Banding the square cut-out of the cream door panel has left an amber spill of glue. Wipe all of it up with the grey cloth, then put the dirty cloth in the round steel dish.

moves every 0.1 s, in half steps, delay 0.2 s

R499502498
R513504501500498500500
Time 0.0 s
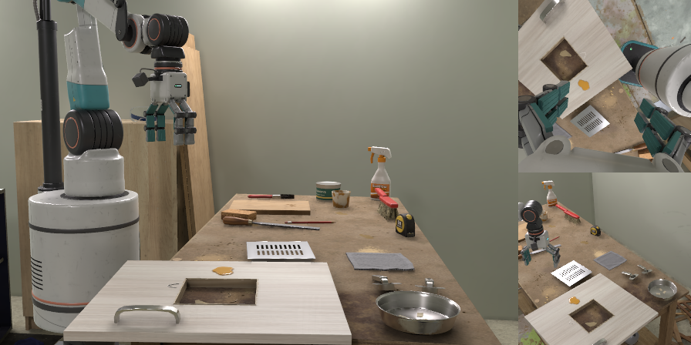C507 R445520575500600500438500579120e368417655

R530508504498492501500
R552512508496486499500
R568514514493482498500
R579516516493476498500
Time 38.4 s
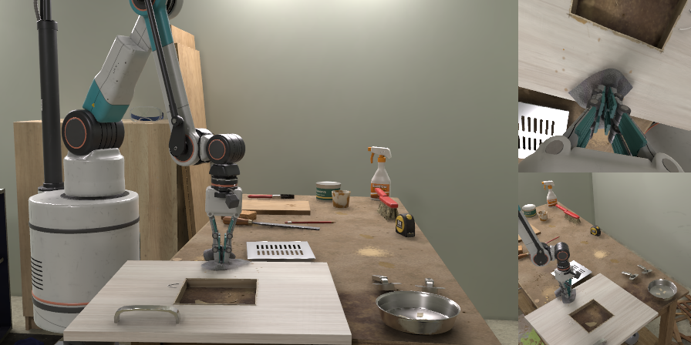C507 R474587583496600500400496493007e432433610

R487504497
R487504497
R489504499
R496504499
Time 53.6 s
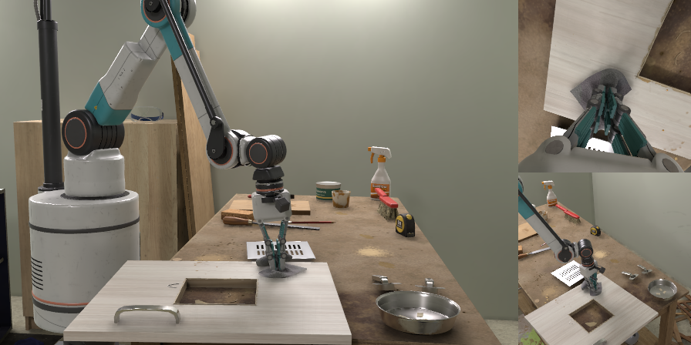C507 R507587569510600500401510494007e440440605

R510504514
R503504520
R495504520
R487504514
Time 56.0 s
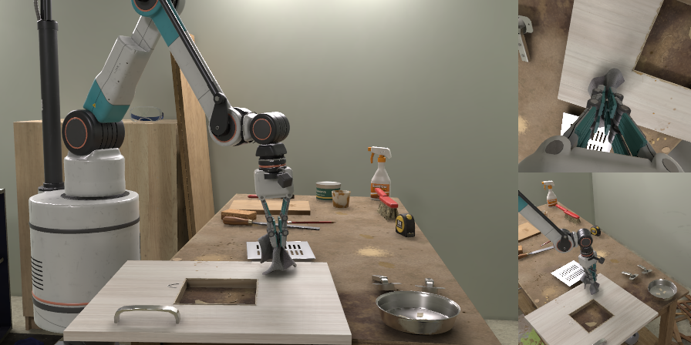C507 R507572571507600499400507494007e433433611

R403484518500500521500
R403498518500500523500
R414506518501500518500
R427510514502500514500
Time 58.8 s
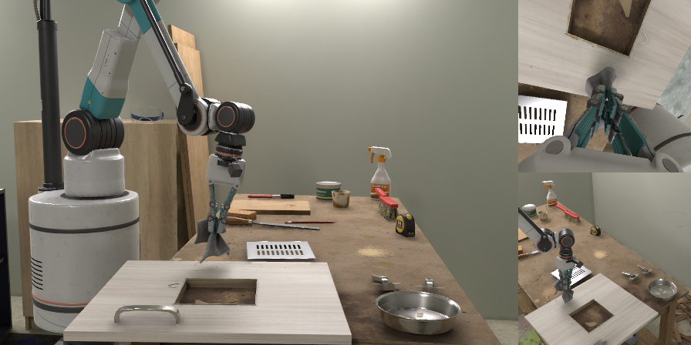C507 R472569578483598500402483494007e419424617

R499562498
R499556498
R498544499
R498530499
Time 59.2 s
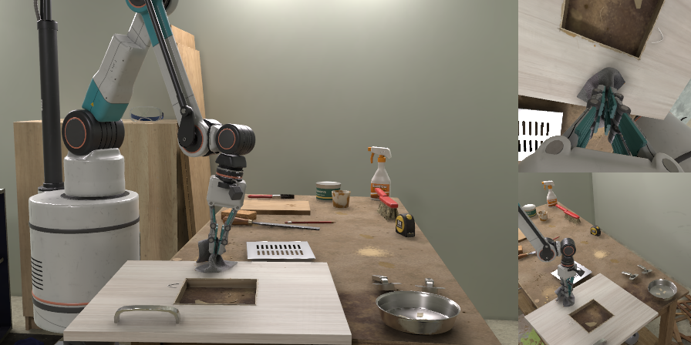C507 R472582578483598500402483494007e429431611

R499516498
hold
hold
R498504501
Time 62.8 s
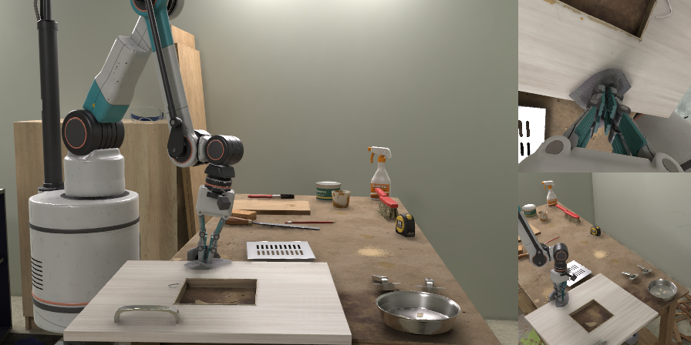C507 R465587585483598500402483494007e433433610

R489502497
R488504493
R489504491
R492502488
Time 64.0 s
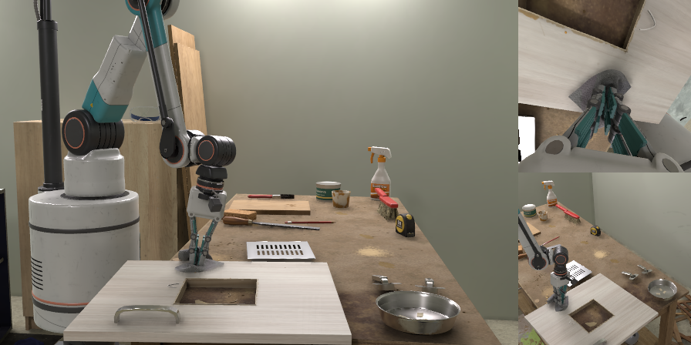C507 R461587578482598500402483494007e430433606

R502504479
R503504481
R505506482
R509506481
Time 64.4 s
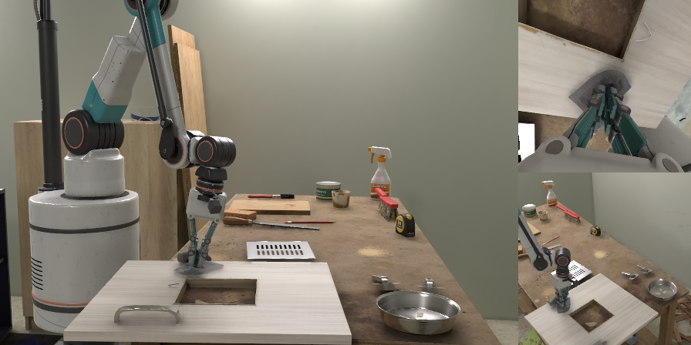C507 R461587574482598501402482494007e430434604

R512506482
R514506484
R517506485
R515506487
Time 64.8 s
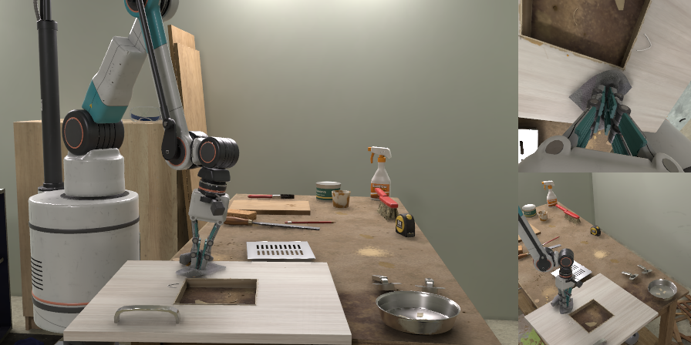C507 R463587570482598501402482494007e430435603

R514508490
R511508493
R507506494
hold
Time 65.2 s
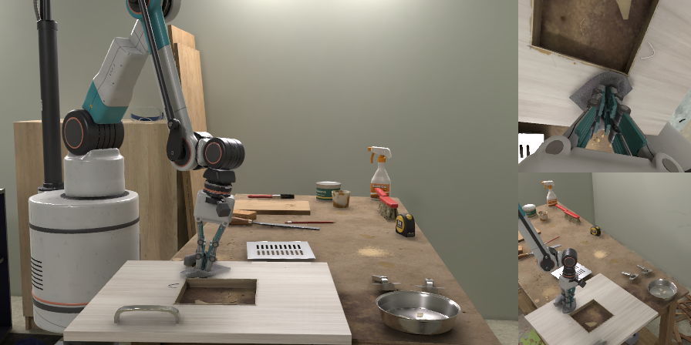C507 R466587568482598501402482494007e432436602

R501506498
hold
hold
hold
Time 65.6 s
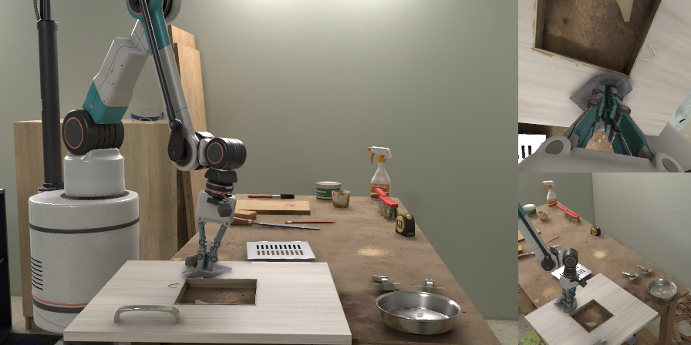C507 R467587568482598500402482494007e432436602

hold
R499494498
R501478498
R503462497499500496500
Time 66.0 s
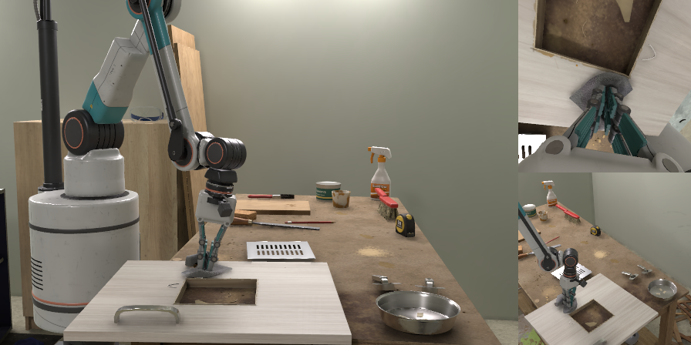C507 R467587568482598500402482494007e432436602

R507448496500500494500
R514436492501500489500
R528432488500500484500
R546456479499500482500
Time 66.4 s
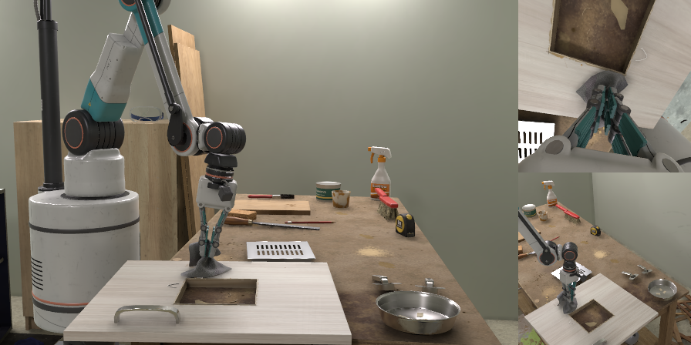C507 R468577567485599501401485494007e425431606

R559492473499500480500
R550536478499500482500
R527568486500500485500
R512572492
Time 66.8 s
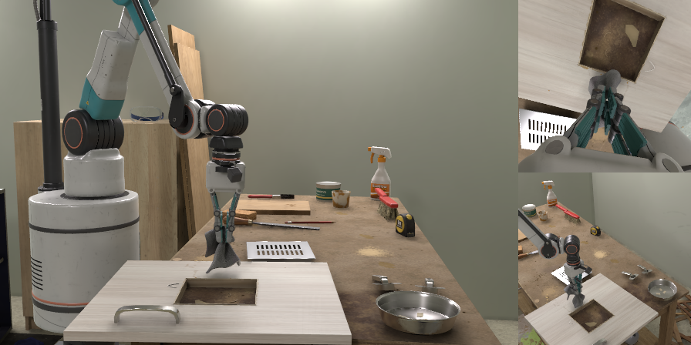C507 R479570563499600500400499494007e419426610

R503560497
R500544500
R499532498
R498518499
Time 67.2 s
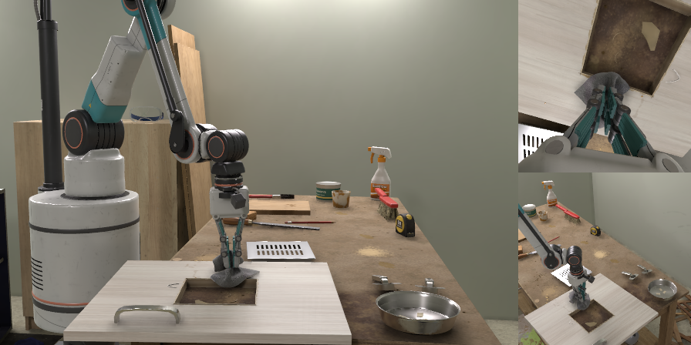C507 R481585562503600500400503494007e429434602

hold
hold
hold
R500506500
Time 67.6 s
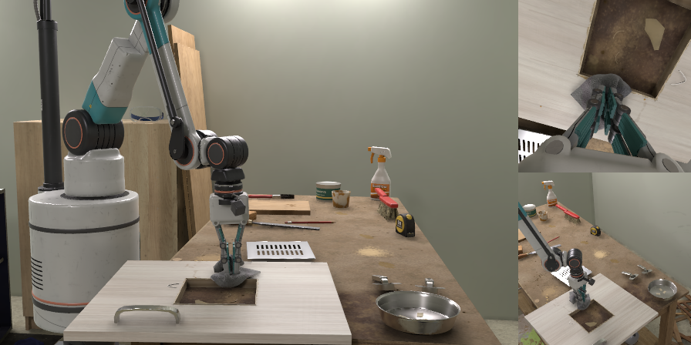C507 R481587562504600500400504494007e431436600

R502504499
R504504501
R506504500
R502504499
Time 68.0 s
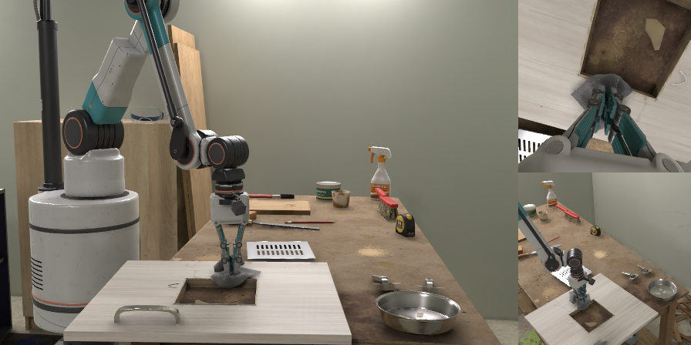C507 R482587562503600500400503494007e431436600

R493506498499500498500
R487504497
R483504498
R487506499
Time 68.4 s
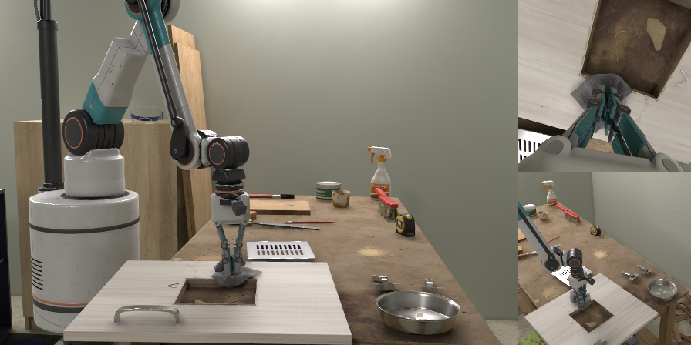C507 R482587562504600500400504494007e431436600

R494504500
R500504500
R506504500
R510504499
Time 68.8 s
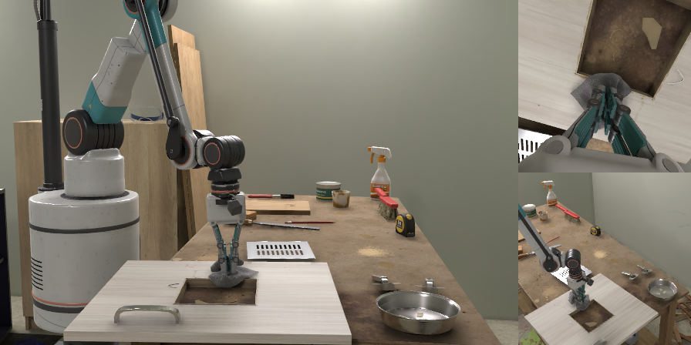C507 R480587562504600500400504494007e430436600

R512506499
R510504499
R506504500
hold
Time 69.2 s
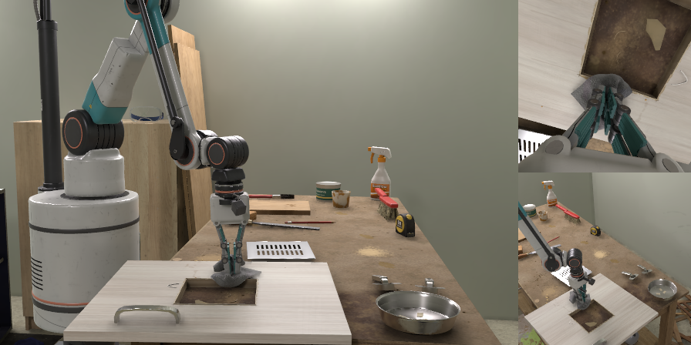C507 R482587562504600500400504494007e431436600

hold
hold
R498490499
R498474499
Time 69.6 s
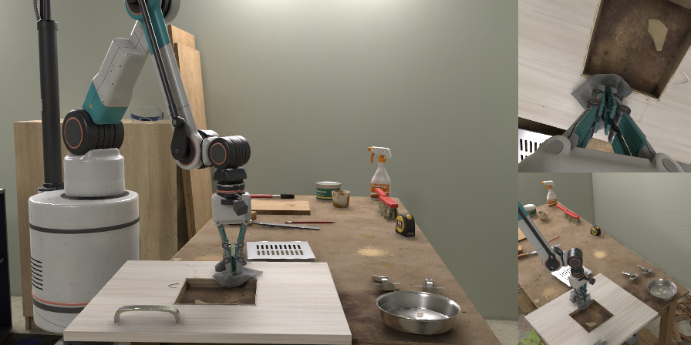C507 R483587562504600500400504494007e431437600

R492458500
R485444500
R471434500
R454434500
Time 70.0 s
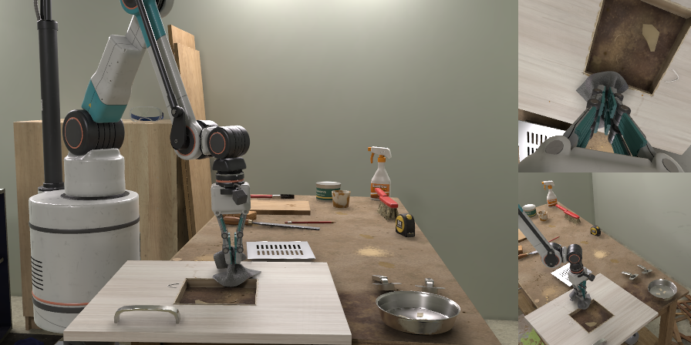C507 R482580562504600500400504494007e427433603

R434458502500500500500
R421492501
R436534501
R461568500
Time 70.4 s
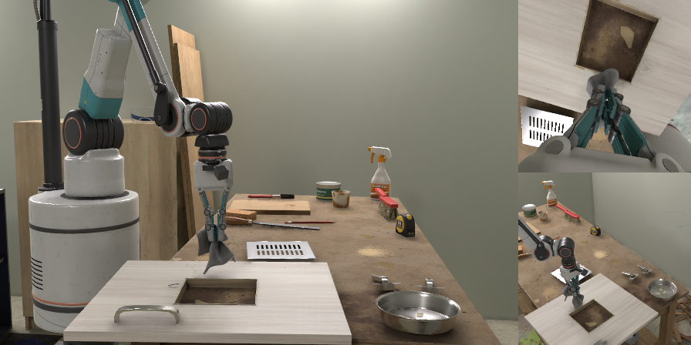C507 R470568562504600500400504494007e414424611

R481576497501500502500
R491566498
R496548499
R498534499
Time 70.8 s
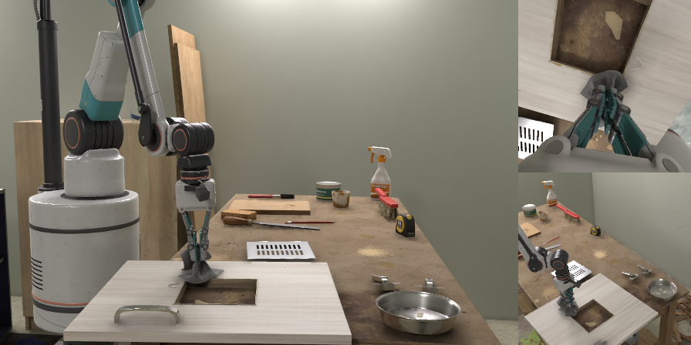C507 R463580562504600500400504494007e418428604

R498518499
hold
hold
hold
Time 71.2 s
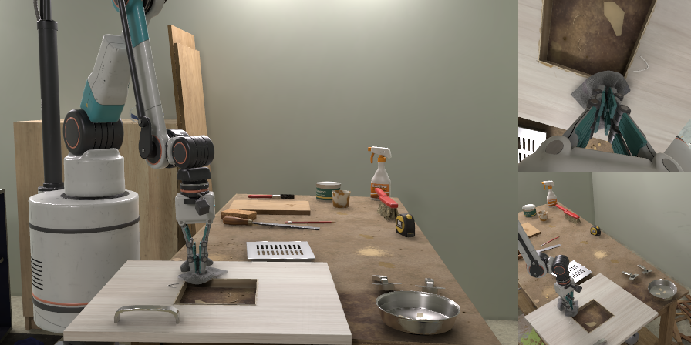C507 R462587562504600500400504494007e423433599

hold
R502506499
R504504501
R506504500
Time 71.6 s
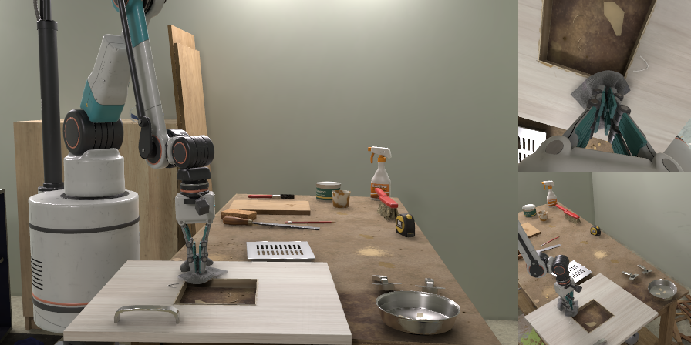C507 R462587562504600500400504494007e423433599

R506506500
R501504498
R493504498
R487506499
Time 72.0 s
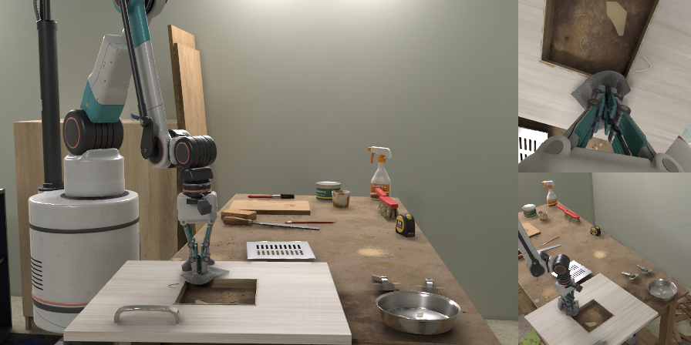C507 R464587562503600500400503494007e424433599

R485504498
R489504499
hold
R502504499
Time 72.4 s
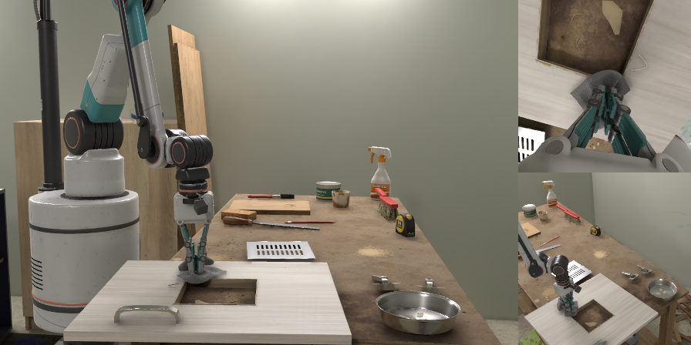C507 R461587562504600500400504493007e423433599

R508504498
R512506499
R514504498
R510504499
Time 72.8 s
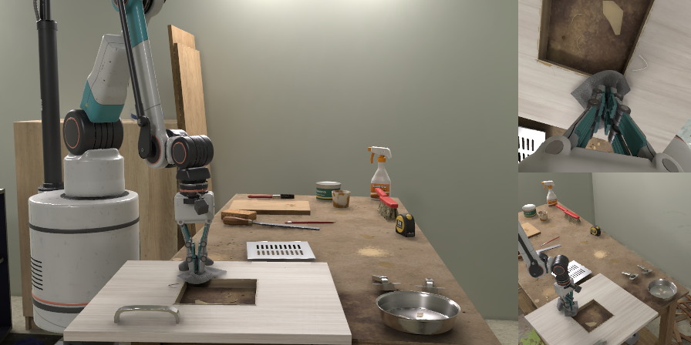C507 R462587562503600500400503494007e423433599

hold
hold
R499504498
hold
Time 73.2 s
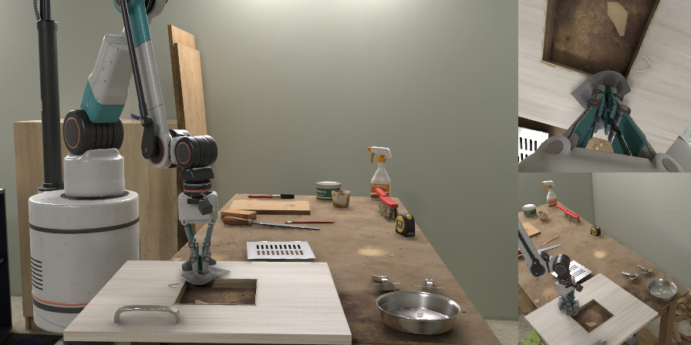C507 R464587562503600500400503494007e424433599

R501492498
R504478499
R509464502
R518452505
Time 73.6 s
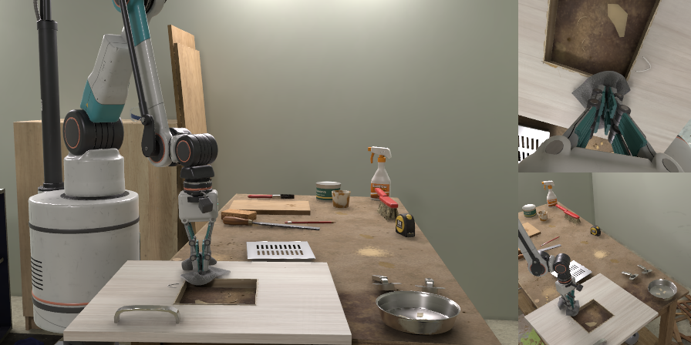C507 R464585562503600500400503494007e423432600

R538444510501500496500
R559444517500500494500
R574452521500500492500
R584462527499500490500
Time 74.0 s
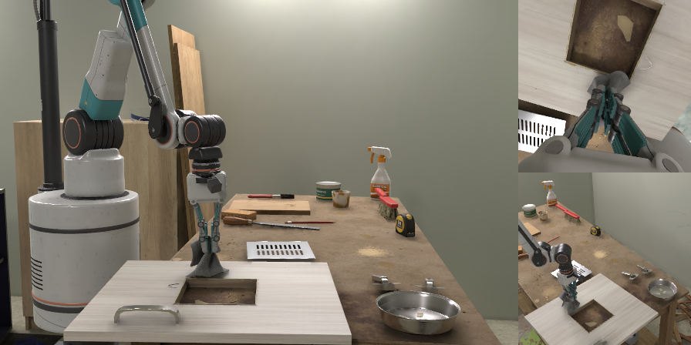C507 R471574564505600500400505494007e417427607

R592476526501500487500
R594490526501500487500
R594506526499500490500
R590524527500500492500
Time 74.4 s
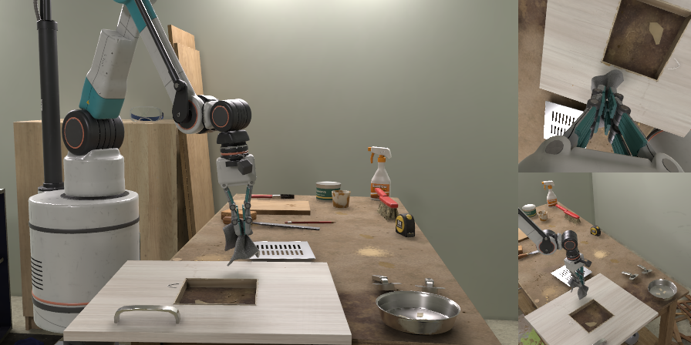C507 R490566570511599500401511494007e417425614

R577544522502500491500
R561562516
R538568510501500496500
R518564505
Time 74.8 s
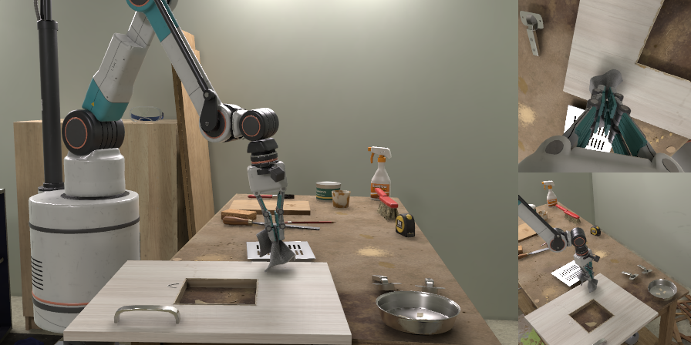C507 R507571575516599500401516494007e428430613

R505550503
R501536502
R500520500
hold
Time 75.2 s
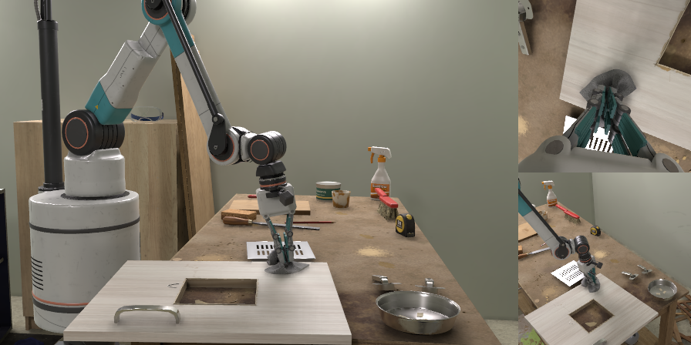C507 R512585577518598500402518494007e440438609

R498504499
hold
hold
R502504499
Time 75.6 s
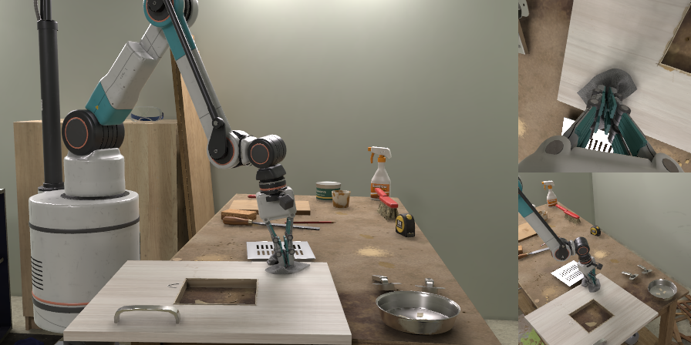C507 R512587577518598500402518494007e441440608

R504504499
R506504498498500501500
R506504498
R500504500
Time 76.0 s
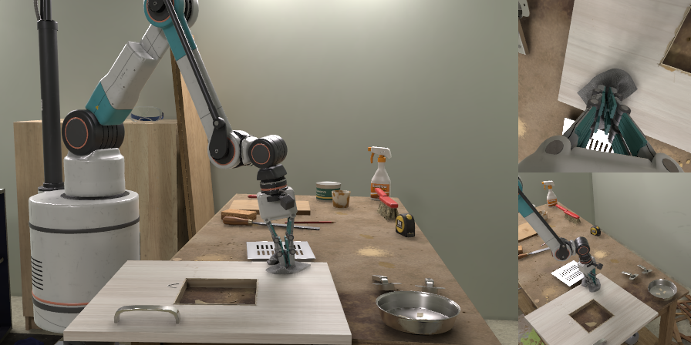C507 R513587577518598500402518494007e441440608

R491504498
R485504498
R483506498
hold
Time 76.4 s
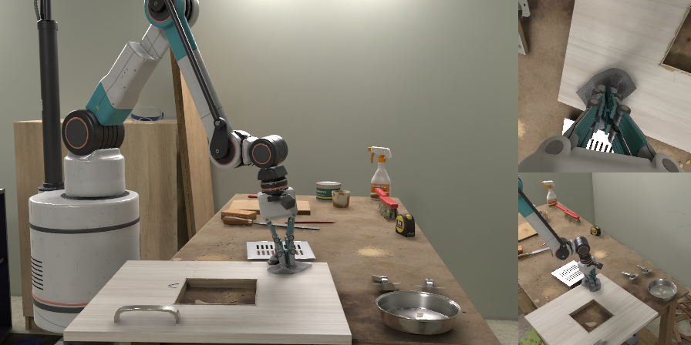C507 R513587577517599499402517494007e442440608

hold
R502506499
R508506498
R512504499
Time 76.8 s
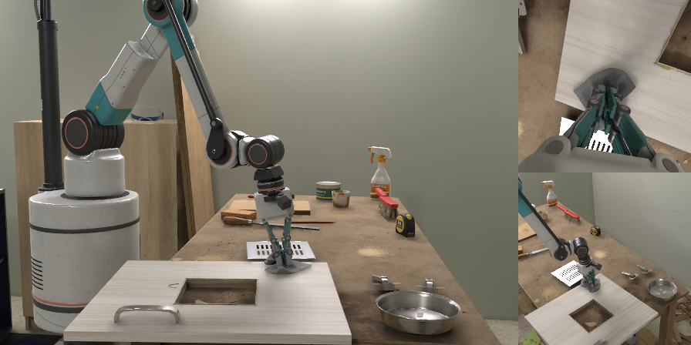C507 R511587577517598500402517494007e441440608

R514504498
R510504497
hold
hold
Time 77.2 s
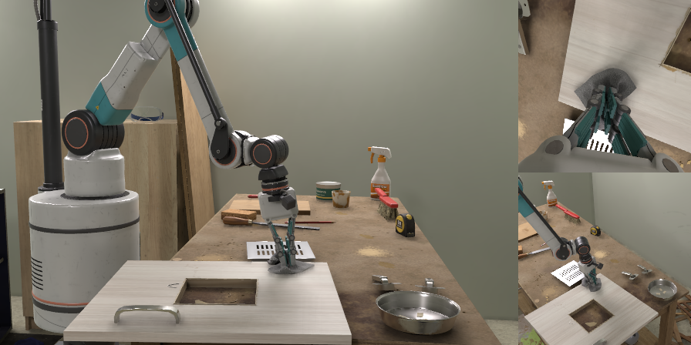C507 R514587577517599500402517494007e442440608

R499490498
R499476498498498499500
R500460494496494499500
R505446488493492498500
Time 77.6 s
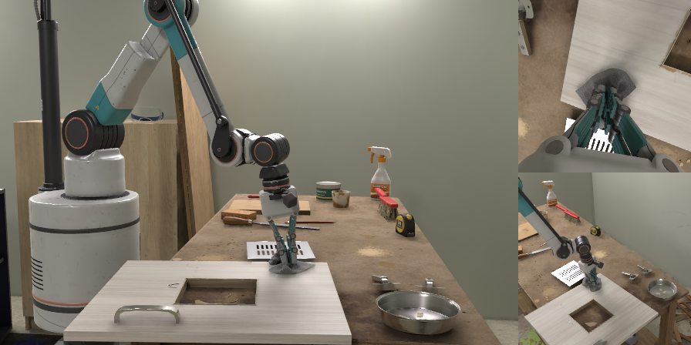C507 R514585577517599499402517493007e441440609

R514436477489492499500
R525430464487488497500
R539438448484484496500
R548452435481484497500
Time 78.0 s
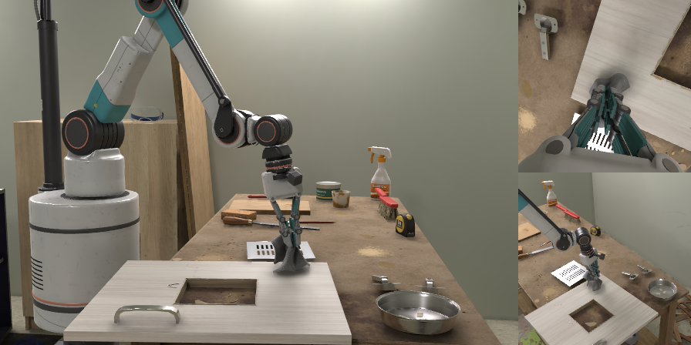C507 R516574574517598495402517487007e435434613

R556468424479482498500
R559478419479480498500
R559486419479480498500
R561492419478480496500
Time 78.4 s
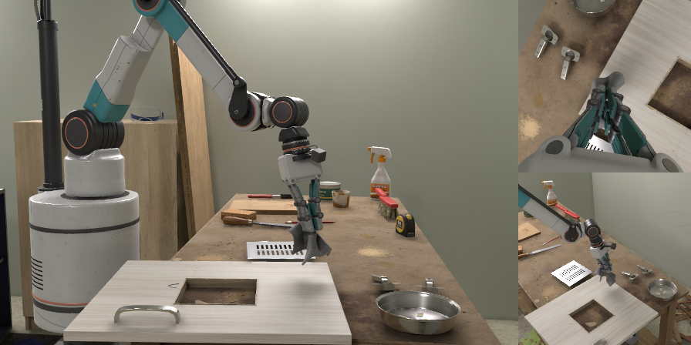C507 R528562558521596483406515471007e433433612

R561496419476480496500
R561500419476480496500
R561502419478482496500
R558502418481482497500
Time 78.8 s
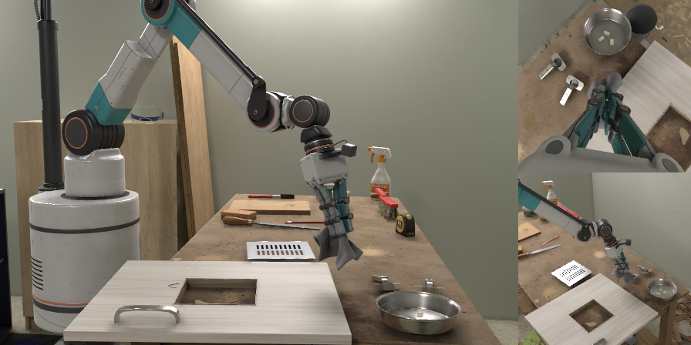C507 R541561541525592471411510455007e440439607

R559504419481482497500
R561506421482484497500
R559508421485488498500
R555510422487490497500
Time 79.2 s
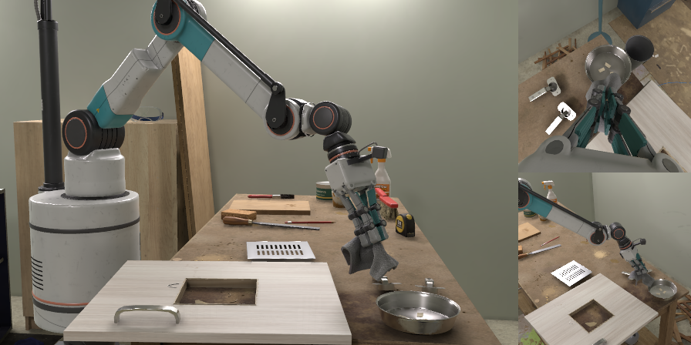C507 R555561523531587462418504443007e447448600

R548510433491492498500
R541510445
R532512458
R521512469
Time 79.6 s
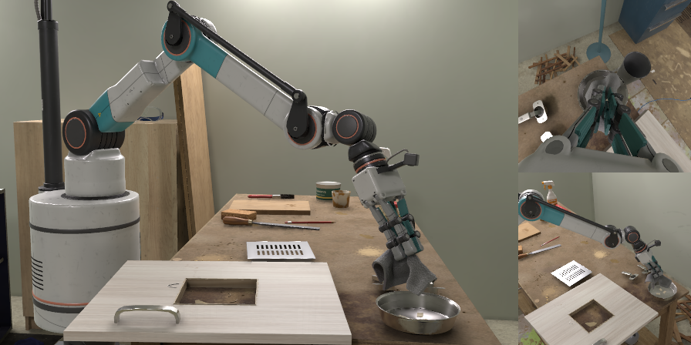C507 R566563509534585458422500437007e454461593

R510508483
hold
hold
hold
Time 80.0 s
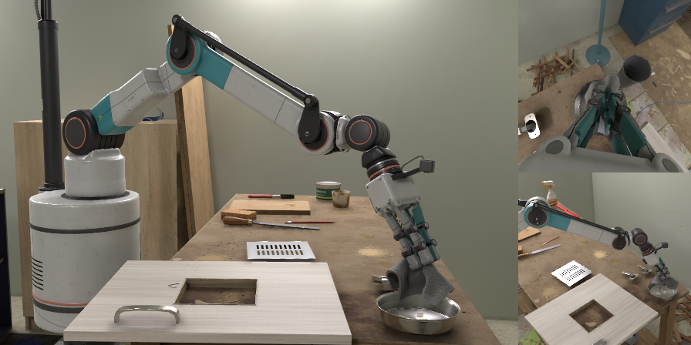C507 R571565502534584458422500437007e457469589

R498500501499500498500
hold
hold
hold
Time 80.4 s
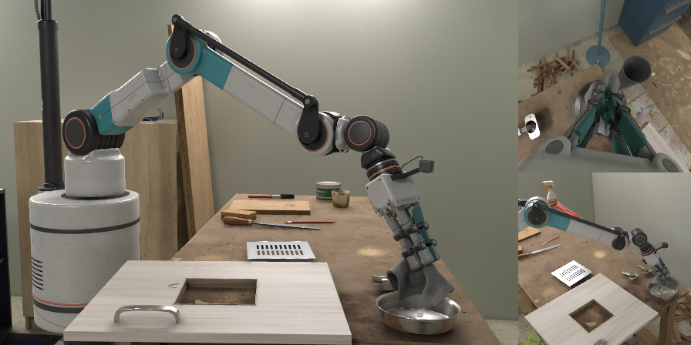C507 R571565502535584458422501437007e457469589

hold
hold
hold
hold
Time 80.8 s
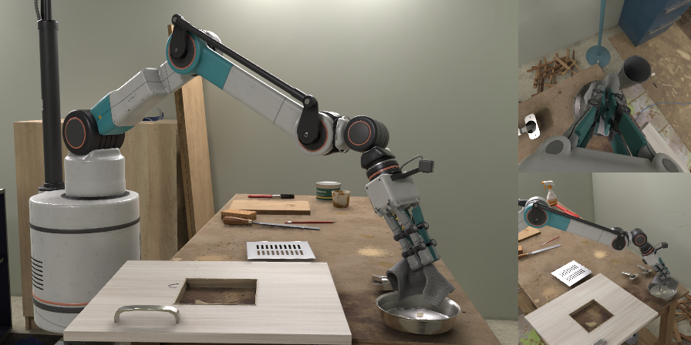C507 R571565502535584458422501437007e457469589

R495514504
R493530506
R493542506
R495550505
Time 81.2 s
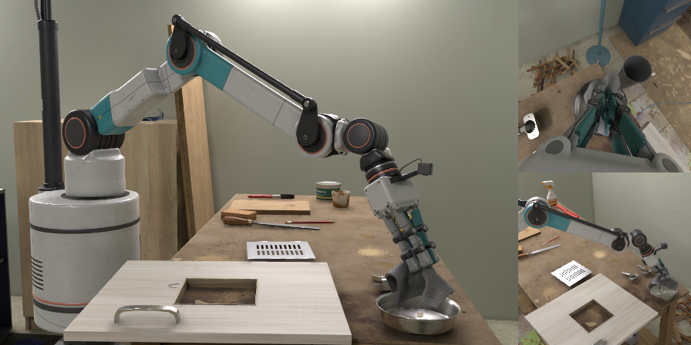C507 R571566502535584458422501437007e457469589

R497550503
R498546501
R498536501
R496526501
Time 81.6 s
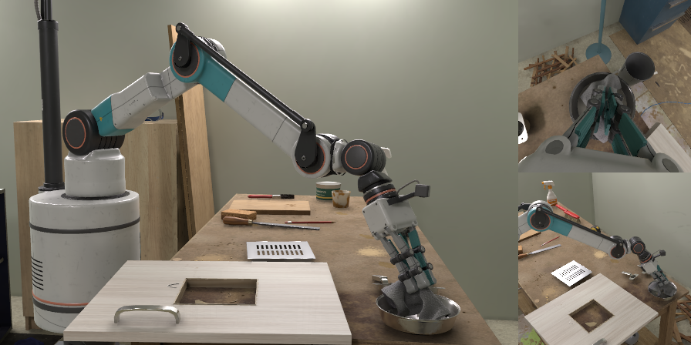C507 R571578503535584458422501437007e459473588

R496514501
hold
R498500501498500501500
hold
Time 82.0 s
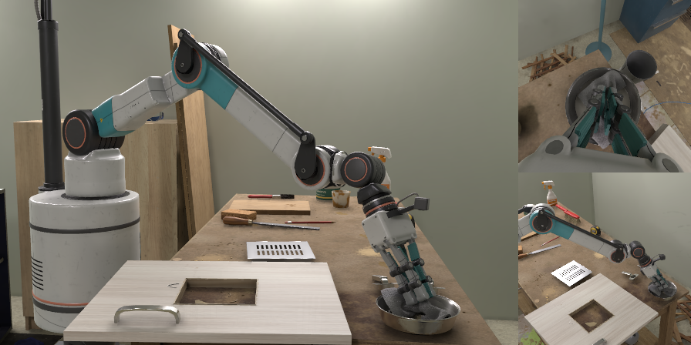C507 R570583503535584458422501437007e461477587

hold
hold
hold
R498498501
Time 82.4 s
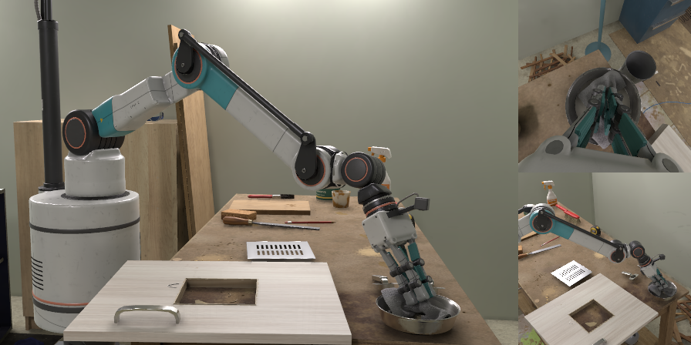C507 R571583503535583457422500437007e461477588

R496496501
hold
hold
hold
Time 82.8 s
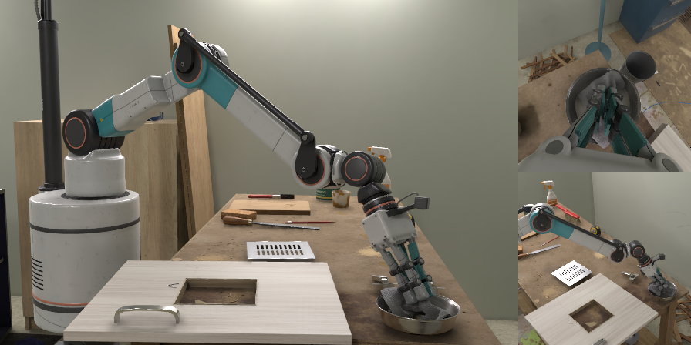C507 R570582503535583457422500437007e461477588

R499502498502498499540
R499500498502498501540
R498484499501500502540
R496464501500500500540
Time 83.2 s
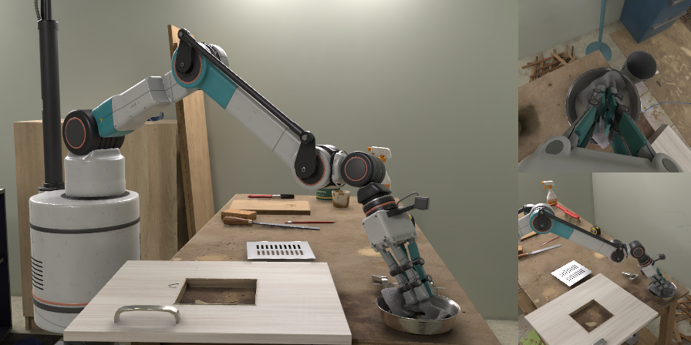C507 R570583503535584458422501437010e461477587

R495444504499500498521
R493430506500500500527
R490418509
R487410512500500500535
